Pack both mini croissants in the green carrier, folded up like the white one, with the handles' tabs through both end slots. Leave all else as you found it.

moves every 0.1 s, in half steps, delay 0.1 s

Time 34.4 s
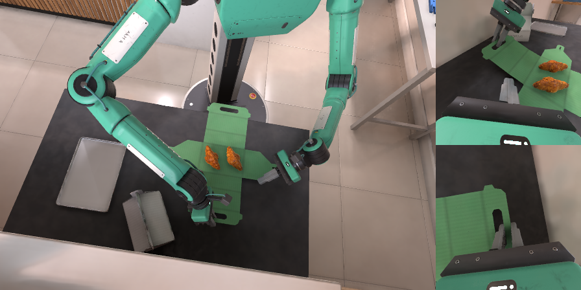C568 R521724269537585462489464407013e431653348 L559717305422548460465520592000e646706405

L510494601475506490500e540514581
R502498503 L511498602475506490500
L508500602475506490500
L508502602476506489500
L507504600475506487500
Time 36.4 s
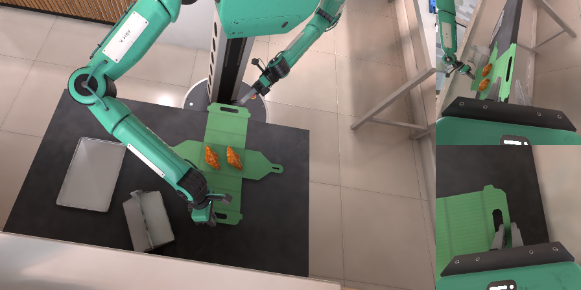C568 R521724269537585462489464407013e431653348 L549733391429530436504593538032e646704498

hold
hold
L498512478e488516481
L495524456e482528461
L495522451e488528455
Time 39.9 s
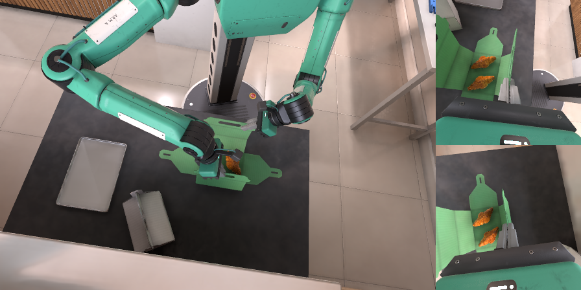C568 R525697306539590481488485402000e420641354 L542701345439579508513501599001e615714408

R507502536466500506500 L495496437484498501500e532470453
R505502523466500506500 L495492448469498503540
R503502515474500505500 L496488460463500505528
R504500509483498504500 L497484466460500504535
R503500505 L498482471461500506500
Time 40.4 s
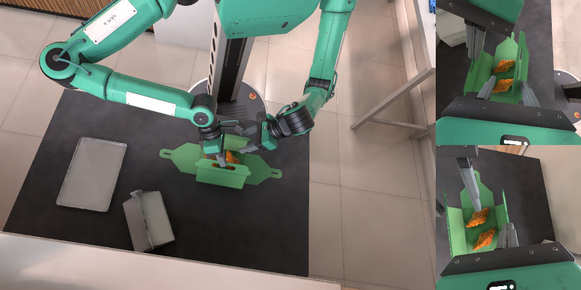C568 R526698312535582455489457411000e417643358 L541699330437577492513521597067e622707397

R503500508498500501500 L499480477464500507521e507508515
R502498518 L499480484469500503500
R505498530 L499484491476498503500
R506500543 L501490497487498501500
R508502550 L502496499497500499487
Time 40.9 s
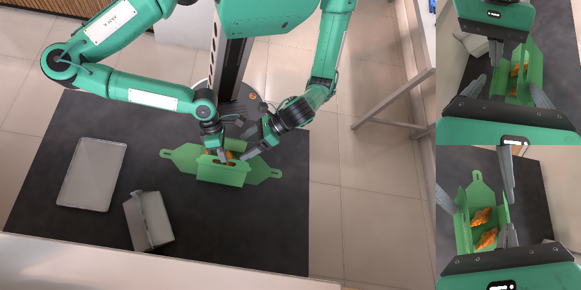C568 R527698317535581454489454412000e416644359 L540695325434569471511547587098e625709400

R506502539507500500500 L501506497512500500500
R504502521513498499500 L501516497525500498480
R502500511524500497500 L501520497533500496500
R503498508534500497500 L501520497536500496480
R502498506537500498500 L500522500536500496500e474484474
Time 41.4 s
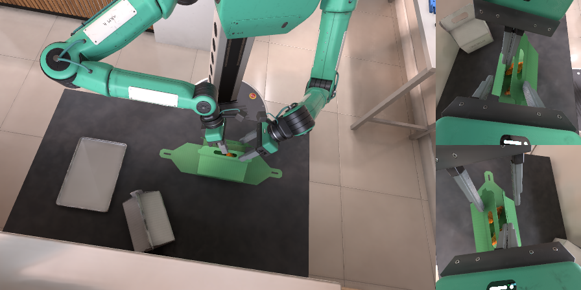C568 R528698324537586464488467407000e416645360 L540698324436575485512530595057e623707396

R502500506536500496500 L503520501534500494480e473486477
R501500502537500495500 L502520503533500496500
R501500502536498496500 L502516503527500497500
R503498501521498499500 L502510503515500497500
hold
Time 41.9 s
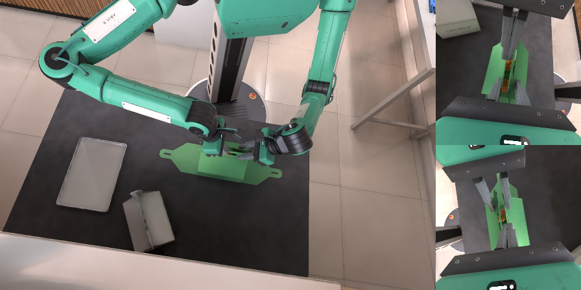C568 R528699324541591494488499401000e417642357 L540704324439579508513500599029e618703390

R502498503501500502500
hold
hold
hold
R501498502501500502513
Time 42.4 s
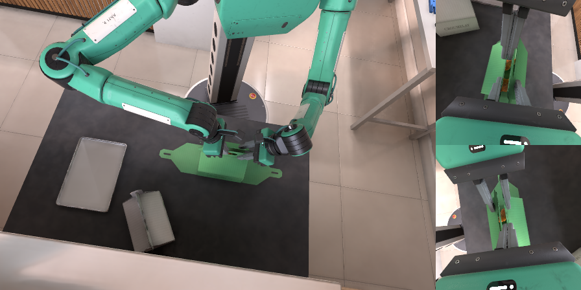C568 R528699324541591495488500401000e417642357 L540704324439579508513500599029e618703390

hold
hold
hold
R499488503e496486498
R491462501e492480503
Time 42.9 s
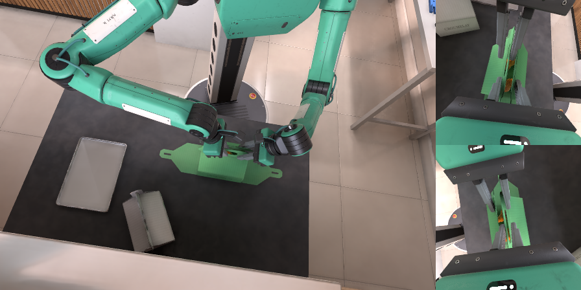C568 R528698324540591495488500401013e418642357 L540704324439579508513500599029e618703390

R477436501e483474514 L502502499500500500493
R463420502e470462524 L500506493
R444434505500500496500 L500510493500502500490
R422474512499500491500 L501514497500502500490
R408508516499500487487 L502516499499500498493
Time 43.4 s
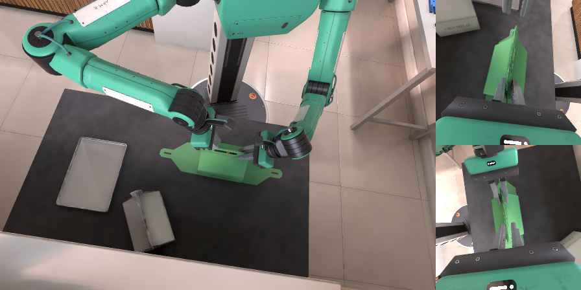C568 R517683324542591495488500401013e411634363 L540705322439578509514500599013e617703389

R407528517496500483500 L501512502499500498494
R409536518495500482500 L502506503500500500495
R411538517498500482500
R411538517498500482500
R411536517495500482500
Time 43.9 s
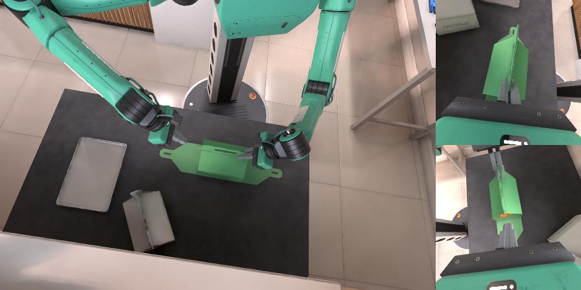C568 R492692329557582493488500401000e395627392 L540707322439579509514500599002e618703390

R411536517495500482500
R411536517498500482500 L501502502
R411540517498500482500 L503496501
R414542517496500483500 L503480501
R429554515496500483500 L501460502
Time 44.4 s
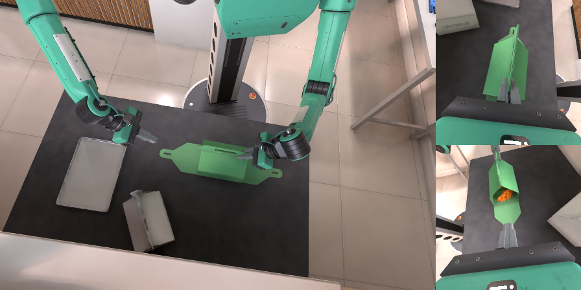C568 R467703333571570491487500401000e391618409 L540706322439579509514500599002e618703390

R455574512497500481500 L501438502e506474472
R481586507497500481500 L501430502e523462462
R503584501496500483500 L503438501e532460461
R514572500496500483500 L502456503e525470469
R517554501497500485500 L502478503
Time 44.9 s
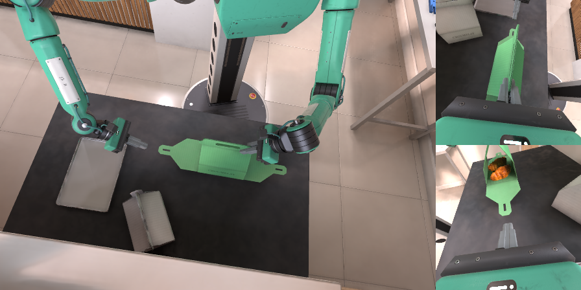C568 R459724334582556489487501401000e392624403 L540691322439579508514500599002e622696382

R514534500496500491500
R508514502
R504500502499500498500
hold
hold
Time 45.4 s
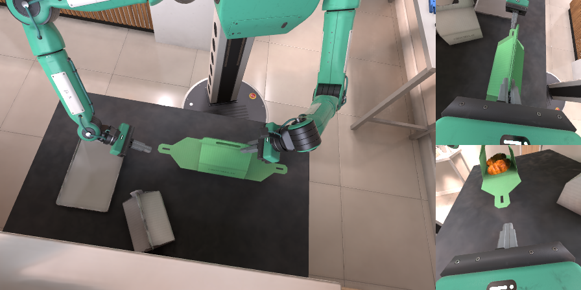C568 R462730334586550488486500401000e394630396 L540690322439579509514500599002e624694380

R548492500
R585486500 L501500502
R567474500 L501514502
R527466502 L502532503
R513466501500502500500 L502546503
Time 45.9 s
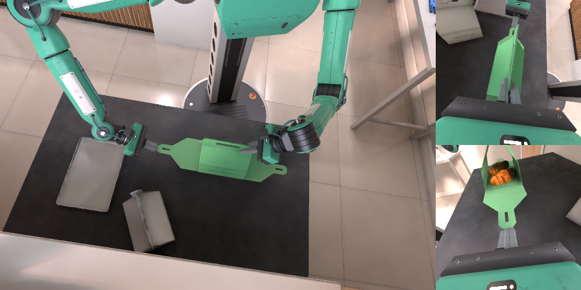C568 R474726334586550488487500401000e394630395 L540694322439579509514500599002e624695382

R519470500 L502552503
R536472496 L501550502
R549470495 L501542502e496514517
R561468492 L502526503
R570466491 L502514503
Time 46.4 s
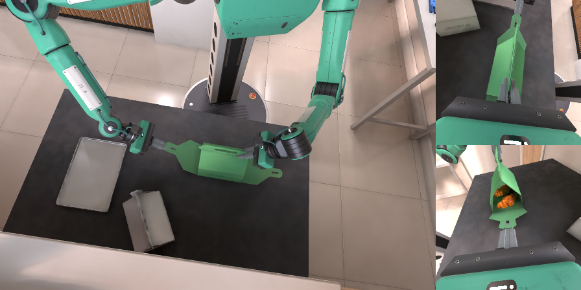C568 R482719332586550488486500401000e394628396 L540705322439579509514500599002e625699386

R571476492 L502510503
R564486492 L502508503
R552496495e513512465
R541510497 L498502501
R524502497
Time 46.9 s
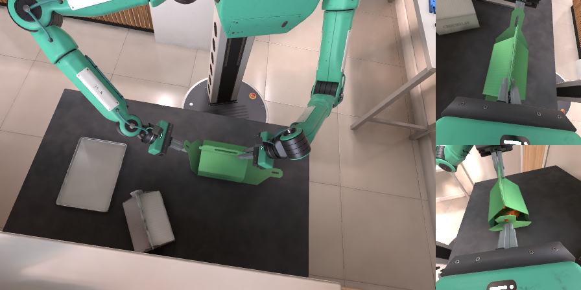C568 R499714330586550488486500401000e396631390 L540707322439579509514500599002e625699387

R507498503500500500500
hold
hold
hold
hold
R521498499500498500500
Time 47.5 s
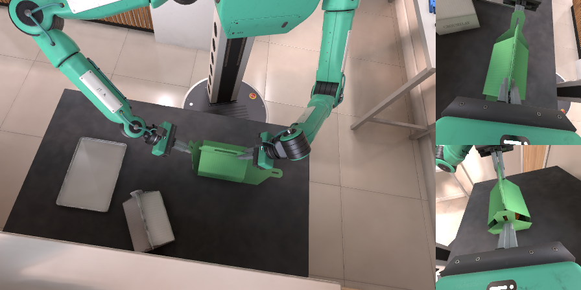C568 R500715330586550488486500401000e397632388 L540707322439579509514500599002e625699387

R538496497
R538494497500498500500 L502502503
R529496498
R517498501
R504496502
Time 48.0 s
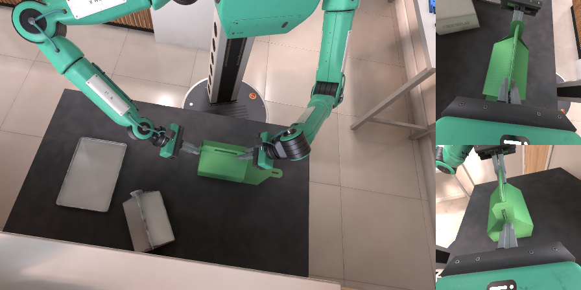C568 R507714329586550489487500401000e399634383 L540707322439579509514500599002e625699387

R486486504 L498500504
R466472506
R462448508500500507500
R471424507503500515528
R493408504504500521500
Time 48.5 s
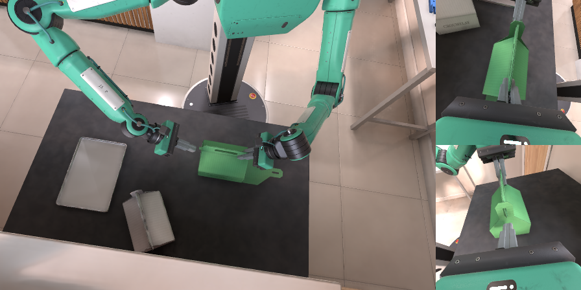C568 R502708330585552489487500401000e396630389 L540707322439579509514500599002e625699387

R516406502503500524500
R544426495503500524500
R568458492503500524500
R582502490505500526500e541504397
R583540492505500526500
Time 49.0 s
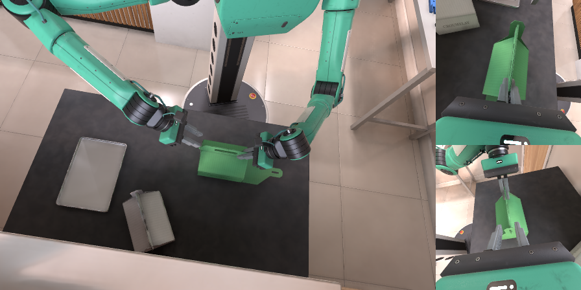C568 R508689329571570491488500401028e397626387 L540707322439579509514500599002e625699387

R569556493502500522500
R551556498502500518500
R535546499502500511500
R523532499
R513516501
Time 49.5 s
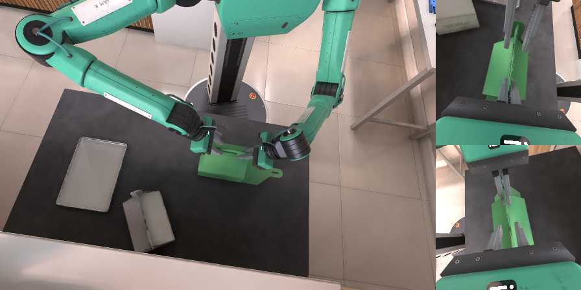C568 R524702327557582493488500401028e410629364 L540707322439579509514500599002e625699387

hold
hold
R502498503500502500472
hold
hold
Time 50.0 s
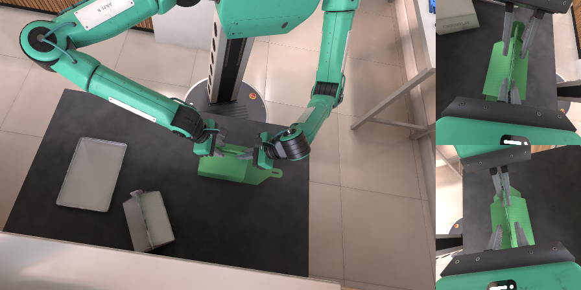C568 R526704327557582493487500401017e411630362 L540707322439579509514500599002e625699387

hold
hold
R502498503500498500500
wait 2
L501500502500498500514
hold
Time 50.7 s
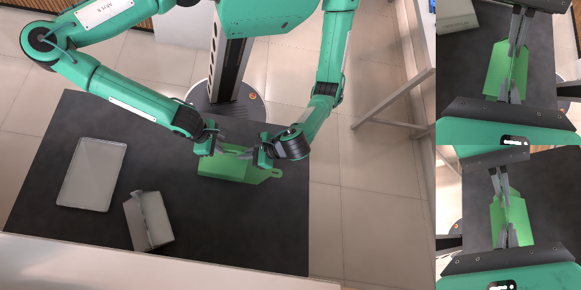C568 R526704326557582493487500401002e411630362 L540707322439579509514500599002e625699387

L501500502
hold
L504494502
L513472501
L528450499498500501500
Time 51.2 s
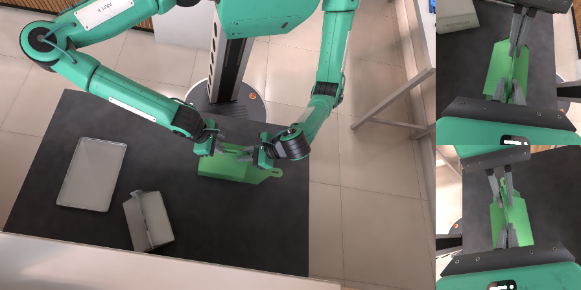C568 R526704327557582493488500401002e411630362 L540707322439579509513500599016e625700387

L547436496498494504500e523488492
R502496503 L565436494498488508500e532496506
R502484503 L582464495499482513500e546510527
R502468503 L592498495499480513484e556520547
R502452503 L598518497499480513500e557526559
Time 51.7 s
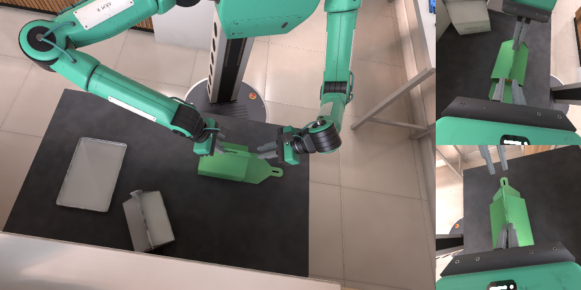C568 R526702327557582493488500401002e411630362 L557694320433574501503502600016e634699388

R501442502 L598526497497480514500e553526564
R501446502 L598530497497480514500e548524567
R501458502 L598532497499478513500e542520566
R502478503 L595532496499478513500e537518564
L589538495497480514500e529516560
